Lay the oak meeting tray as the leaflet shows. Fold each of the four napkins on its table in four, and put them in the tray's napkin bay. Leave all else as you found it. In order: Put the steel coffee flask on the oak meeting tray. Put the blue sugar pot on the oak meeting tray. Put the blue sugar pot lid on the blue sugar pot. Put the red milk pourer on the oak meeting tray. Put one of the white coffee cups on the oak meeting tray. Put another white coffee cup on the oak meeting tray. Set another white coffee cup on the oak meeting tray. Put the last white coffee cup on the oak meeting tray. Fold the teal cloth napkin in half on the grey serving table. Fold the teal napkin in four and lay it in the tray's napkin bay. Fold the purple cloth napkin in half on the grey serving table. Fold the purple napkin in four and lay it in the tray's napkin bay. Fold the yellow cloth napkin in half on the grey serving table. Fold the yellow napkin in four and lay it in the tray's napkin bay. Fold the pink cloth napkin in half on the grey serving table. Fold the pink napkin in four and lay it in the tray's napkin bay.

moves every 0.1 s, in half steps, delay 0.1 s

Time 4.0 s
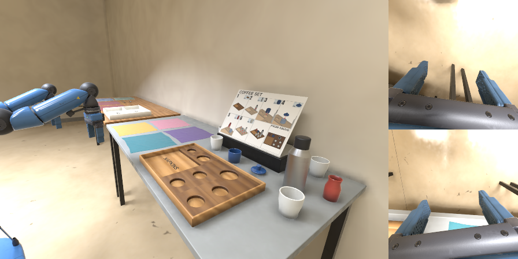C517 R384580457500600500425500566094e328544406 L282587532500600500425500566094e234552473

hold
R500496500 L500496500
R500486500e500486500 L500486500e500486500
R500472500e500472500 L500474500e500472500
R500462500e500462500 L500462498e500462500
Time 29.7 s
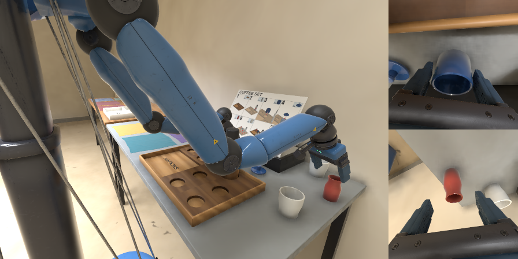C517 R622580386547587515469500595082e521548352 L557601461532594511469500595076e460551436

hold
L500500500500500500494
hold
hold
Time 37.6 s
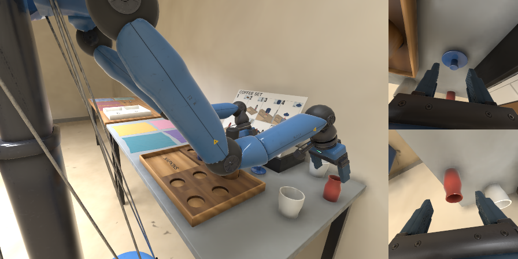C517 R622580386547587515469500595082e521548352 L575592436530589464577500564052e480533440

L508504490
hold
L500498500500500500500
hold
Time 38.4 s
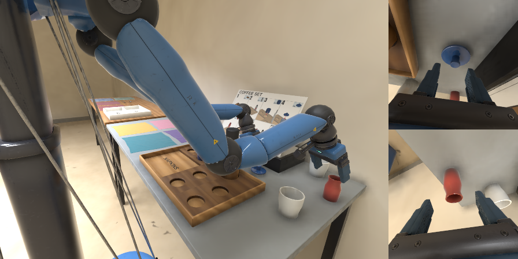C517 R622580386547587515469500595082e521548352 L577593435529588463579500562049e482532440

L512518487
L513522485
L512522489
L507522494
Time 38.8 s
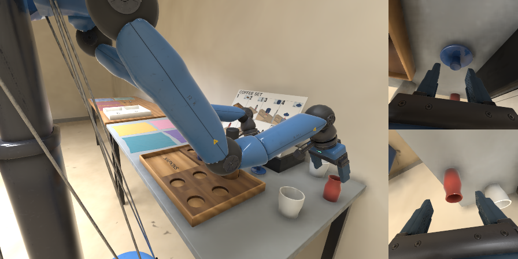C517 R622580386547587515469500595082e521548352 L579598432529588463579500561049e485528439

L503518497
L500514500
L498508500
hold
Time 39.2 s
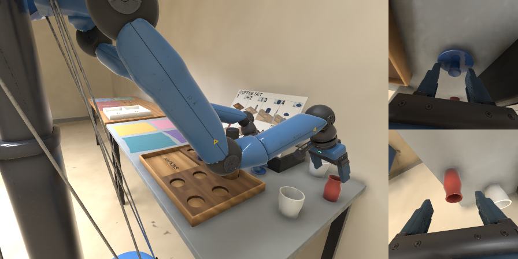C517 R622580386547587515469500595082e521548352 L580602431529588463579500562049e489522439

L500500500
hold
hold
L500498500500500500494
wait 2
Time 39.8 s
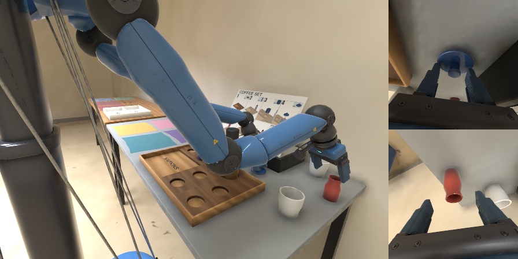C517 R622580386547587515469500595082e521548352 L580602431529588463579500562049e489522439

hold
hold
L500500500500500500494
hold
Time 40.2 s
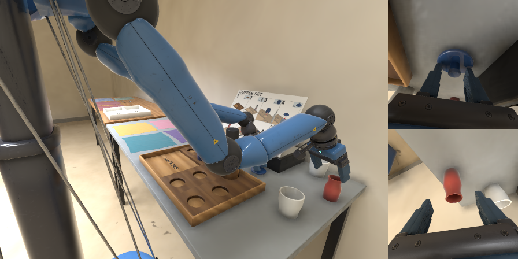C517 R622580386547587515469500595082e521548352 L580602431529588463579500562037e489522439

L500500500500500500494
hold
L498498500500500500494
hold
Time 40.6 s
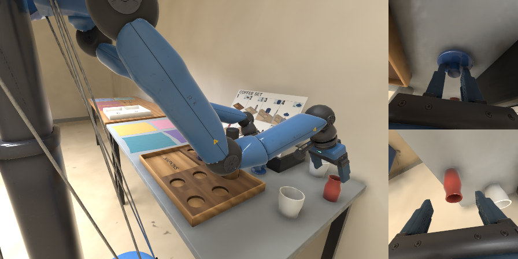C517 R622580386547587515469500595082e521548352 L580602431529588463579500562026e490521439

L500500500500500500494
hold
L500500500500500500494
hold
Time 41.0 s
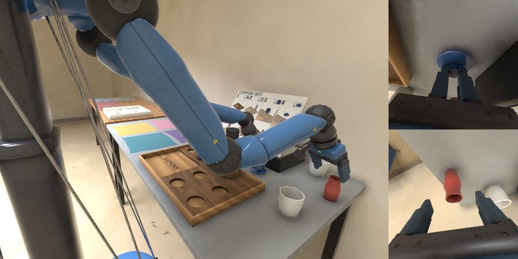C517 R622580386547587515469500595082e521548352 L580602431529588463579500562021e490521439

L498500500500500500494
hold
hold
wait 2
L500488502
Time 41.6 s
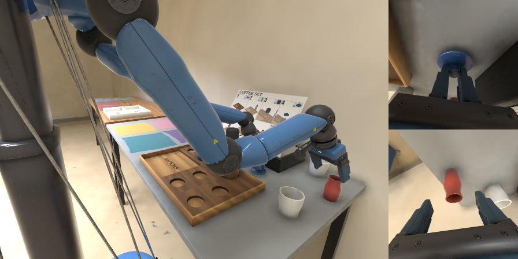C517 R622580386547587515469500595082e521548352 L580602431529588463579500562020e489522439

L499474504
L493458508
L485450516500496500500
L472450531500488500500
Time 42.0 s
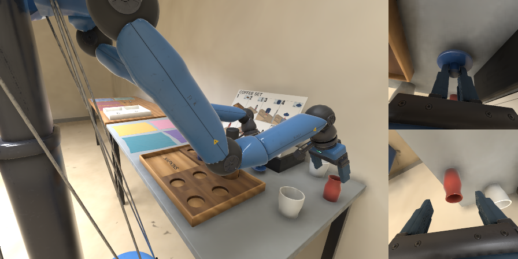C517 R622580386547587515469500595082e521548352 L579597432529588463579500562020e486527439

L458456544500480500500
L444462555500474500500
L436468565500468500500
L434472563498464500500
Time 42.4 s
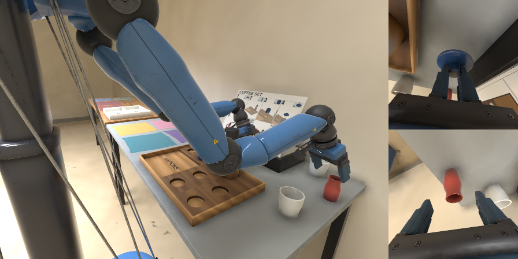C517 R622580386547587516469500595082e521548352 L571587442534589468569500572020e473540441

L435476559498464500500
L437480548500466500500
L440484535500466500500
L444490524500464500500
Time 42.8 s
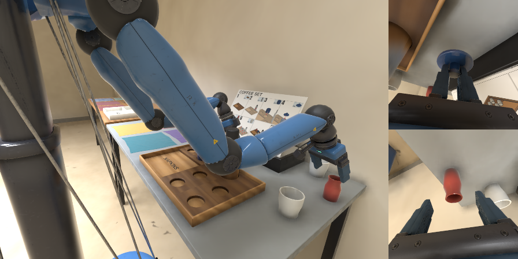C517 R622580386547587516469500595082e521548352 L556581454541588477548500588020e459550442

L444496514500464500500
L446498505500466500500
L447500503500466500500
L449502501500464500500
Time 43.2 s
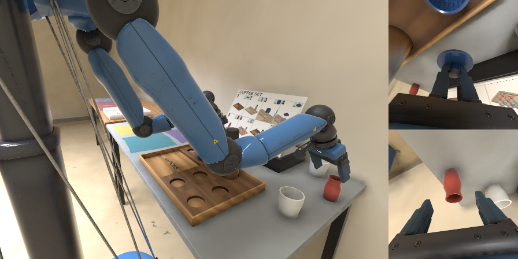C517 R622580386547587515469500595082e521548352 L542580458546588491519500598020e444558437

L447502501500464502500
L447500501500466502500
L447500501500466500500
L449500501500468500500
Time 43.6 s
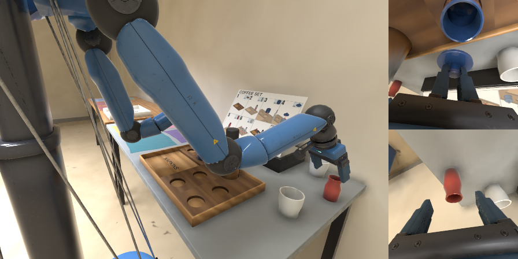C517 R622580386547587515469500595082e521548352 L530580458547588504492500600020e433562432

L455502499500472500500
L463508498500478500500
L469514497500486500500
L477516497500492500500
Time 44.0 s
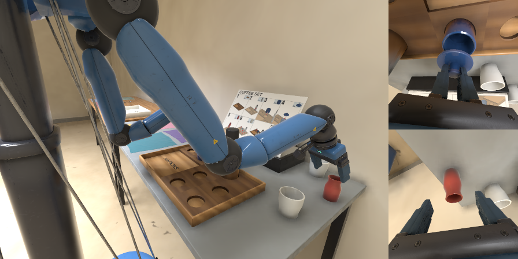C517 R622580386547587515469500595082e521548352 L521581458545588513472500596020e424563429

L483516496500494500500
L489508496
hold
hold
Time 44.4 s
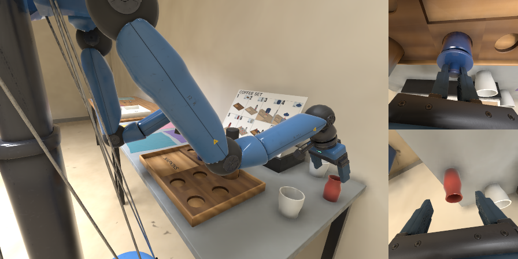C517 R622580386547587515469500595082e521548352 L518584457545588515469500595020e421564428

hold
hold
L500504502
L502510502
L502512502
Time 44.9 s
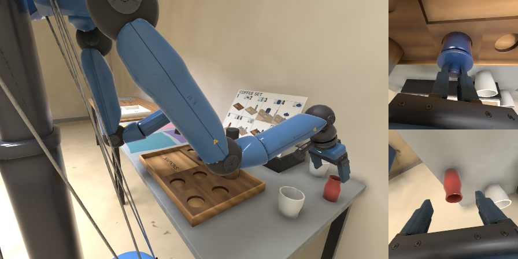C517 R622580386547587515469500595082e521548352 L518585458545588514469500595020e421564428

L500510500
L500510500
L500510498
L498506498
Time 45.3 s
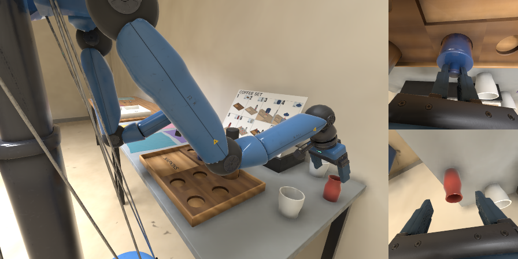C517 R622580386547587515469500595082e521548352 L518588458545588515469500595020e420564427

hold
hold
L498500498498500502530
hold
hold
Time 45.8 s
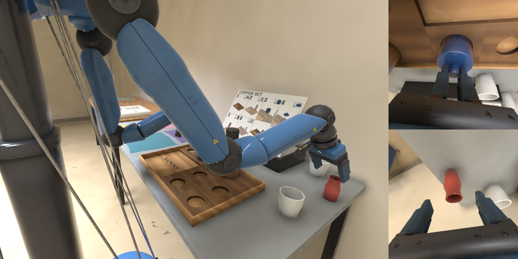C517 R622580386547587515469500595082e521548352 L518588458545588515469500595020e420564427

L498500500500500500500
L500500500
hold
hold
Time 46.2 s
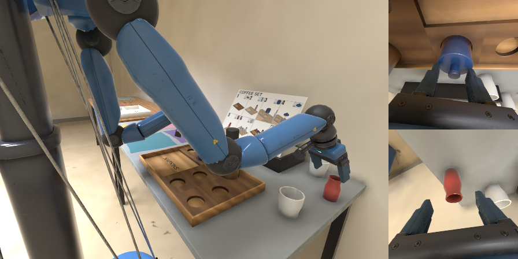C517 R622580386547587515469500595082e521548352 L518588458545588514469500595050e420564427

hold
L498488500
L498474498
L498456498
L496444501500500500503
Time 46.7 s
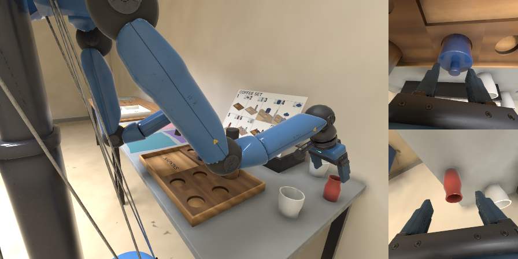C517 R622580386547587515469500595082e521548352 L518585458545588514469500595050e421564428

L497440513500502498500
L498442529502502498513
L500446555503504495500
L498454578503506493518
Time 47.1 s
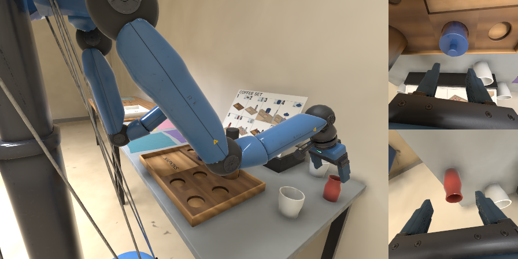C517 R622580386547587516469500595082e521548352 L517573461546588514470500595056e426563430

L498458588500506492500
L501458592502506491507
L506460593502506491500
L510462592502506491505
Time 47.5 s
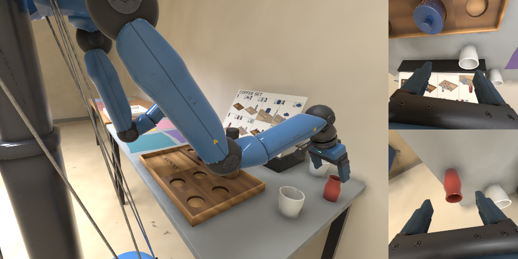C517 R622580386547587515469500595082e521548352 L517563479552585513475501597081e433561438

L513464591502508491500
L520466592502508491500
L526468591502510489500
L529470590504510489500
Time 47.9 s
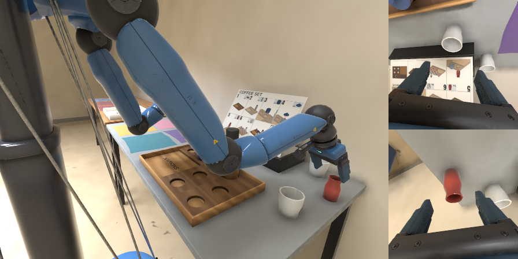C517 R622580386547587516469500595082e521548352 L520555500558581511481501598086e440556451

L533474589504510489500
L537474588502512489503
L539474588502512489500
L539476588501512487500
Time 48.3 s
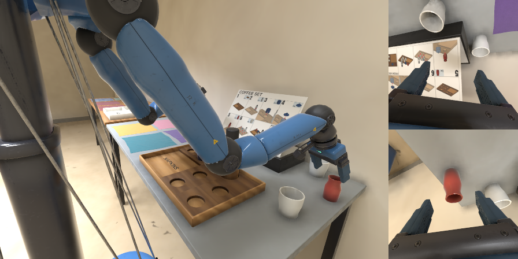C517 R622580386547587516469500595082e521548352 L529548522566575505491501600086e448545469

L537476586501512487500
L534476581502510489500
L531480569500508492500
L526484556501506494500
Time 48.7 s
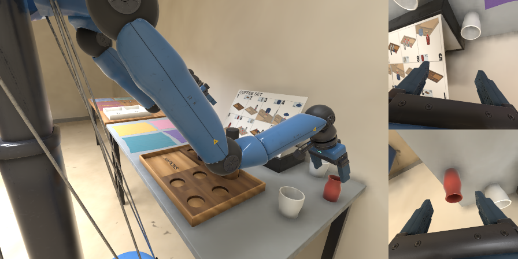C517 R622580386547587515469500595082e521548352 L536544539571570500499501600089e452536479

L519488539501504496500
L511492524501504496500
L504496511502502498500
hold
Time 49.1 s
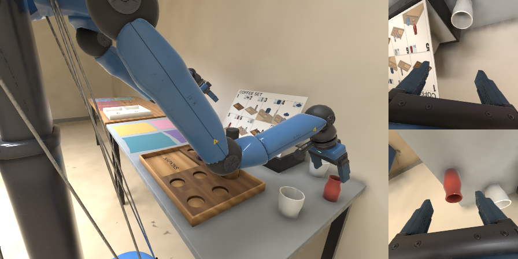C517 R622580386547587515469500595082e521548352 L540541549574567497504501600089e455526487

hold
hold
hold
L502500500
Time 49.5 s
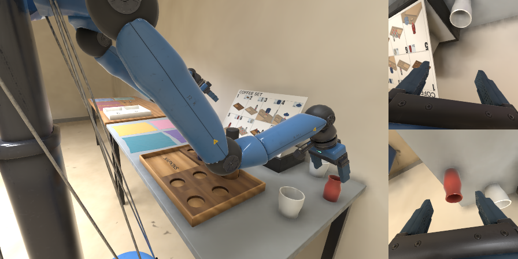C517 R622580386547587515469500595082e521548352 L541541549574567497504500600089e455526487

hold
L500500500
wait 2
R504508501
R509520502
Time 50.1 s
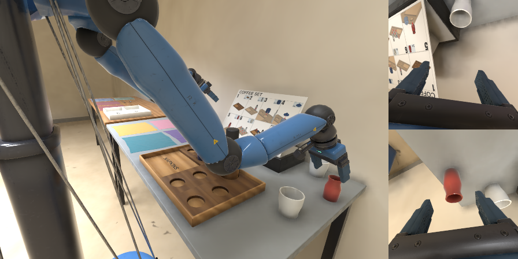C517 R622580386547587515469500595082e521548352 L541541549574567497504500600089e455526487

R515534503
R522544506
R522546506
R517542504
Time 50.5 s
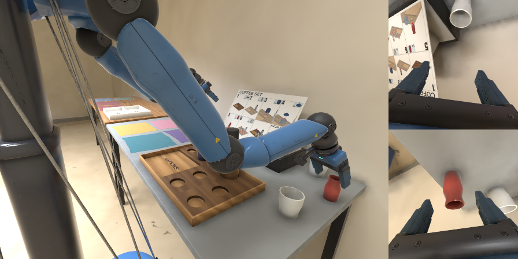C517 R626588387547587515469500595082e523546352 L541541549574567497504500600089e455526487

R513540505
R513536503
R511530504
R507524503
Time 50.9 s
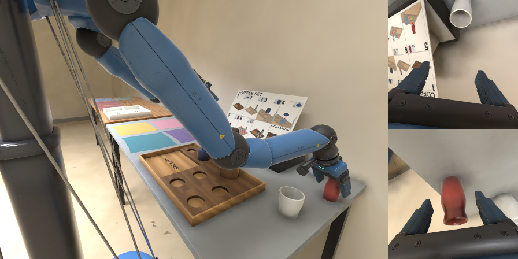C517 R629596388547587515469500595082e525545353 L541541549574567497504500600089e455526487

R502512502
hold
hold
hold
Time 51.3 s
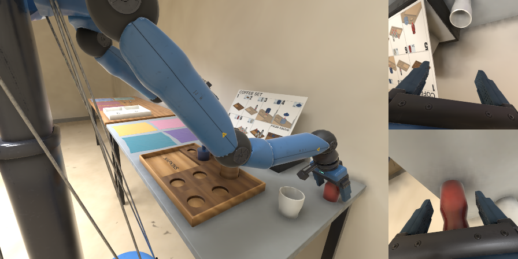C517 R630599388547587515469500595082e526544353 L541541549574567497504500600089e455526487

hold
R500500500500500500494
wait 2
R500498498500500500494
hold
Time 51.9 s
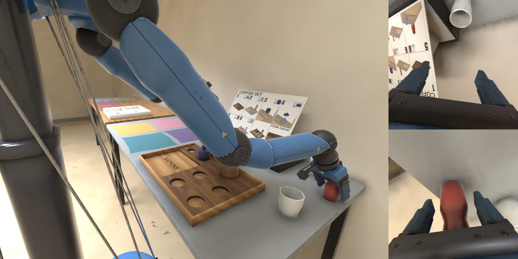C517 R630599388547587515469500595076e526544353 L541541549574567497504500600089e455526487

R500500500500500500494
hold
R500498500500500500494
hold
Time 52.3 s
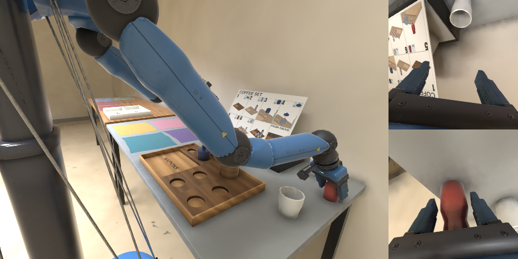C517 R630599388547587515469500595058e527544353 L541541549574567497504500600089e455526487

R498500500500500500494
hold
R500500500500500500494
hold
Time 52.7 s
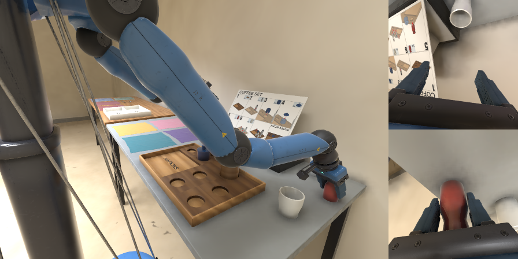C517 R630599388547587515469500595047e527544353 L541541549574567497504500600089e455526487

R500498498500500500494
hold
hold
hold
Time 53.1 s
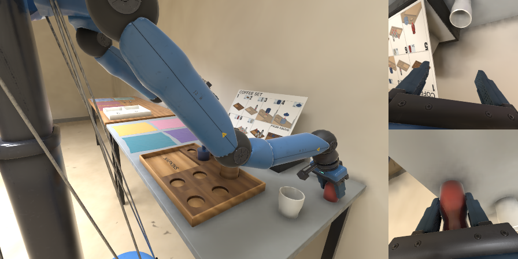C517 R630599388547587515469500595047e526544353 L541541549574567497504500600089e455526487

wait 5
R498486500
R498474500
R498458498
R495446497
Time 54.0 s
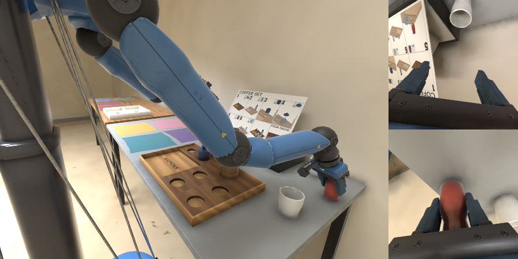C517 R630594388547587515469500595047e526544353 L541541549574567497504500600089e455526487

R488436503500498500500
R480430510500496500500
R465432526500490500500
R451438539500486500500
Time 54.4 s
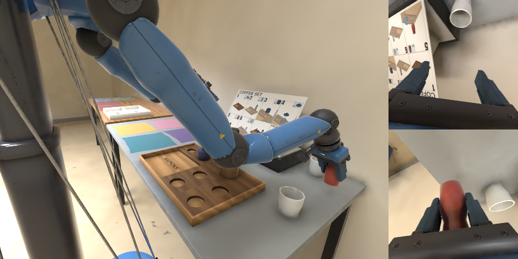C517 R625580391547587517465500594047e524546354 L541541549574567497504500600089e455526487

R441442549500484500500
R436446553500482500500
R434448555500480500500
R436448555500480500500
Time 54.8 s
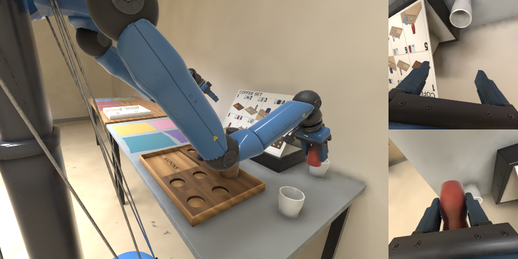C517 R611567402545586523453500588047e519548357 L541541549574567497504500600089e455526487

R434452555500482502500
R433456557500482502500
R429462560500480500500
R428468563500480500500
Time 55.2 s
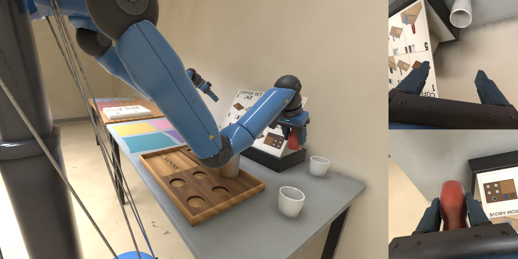C517 R597558414541587529441500581047e515549361 L541541549574567497504500600089e455526487

R426476565500480500500
R426486565500480500500
R426494565500480502500
R426498565500482502500
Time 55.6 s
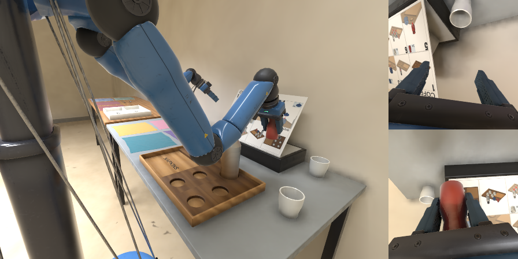C517 R580554429536587535430500571047e510550367 L541541549574567497504500600089e455526487

R426502565500482500500
R426502567502482500500
R426502567502482500500
R426502565500482500500
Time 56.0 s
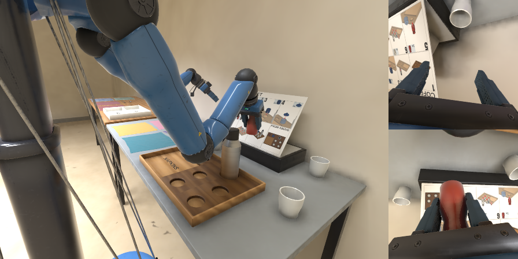C517 R566555442531587539422500562047e505551370 L541541549574567497504500600089e455526487

R426504563500482500500
R426506563500482500500
R423512560500482502500
R422518556500482502500
